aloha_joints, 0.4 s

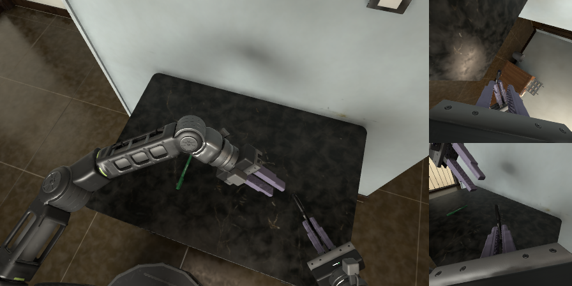R joints 109 80 107 106 126 -56 -65, 507 -428 213, 72 50 -48, 66 -71 25, 9. L joints 0 89 90 62 -69 61 -105, 550 -310 283, -3 -82 -58, 31 -56 77, 30. Torso joints 516. Camera 297 -273 1010, 40 18 -90, 33 -94 -4
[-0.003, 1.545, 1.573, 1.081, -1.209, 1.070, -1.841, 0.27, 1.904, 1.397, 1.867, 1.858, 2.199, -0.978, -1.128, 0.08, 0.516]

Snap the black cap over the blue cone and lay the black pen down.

[0.118, 1.471, 1.658, 1.181, -1.175, 1.179, -1.824, 0.27, 1.680, 1.346, 1.705, 1.773, 2.110, -0.883, -1.017, 0.00, 0.518]
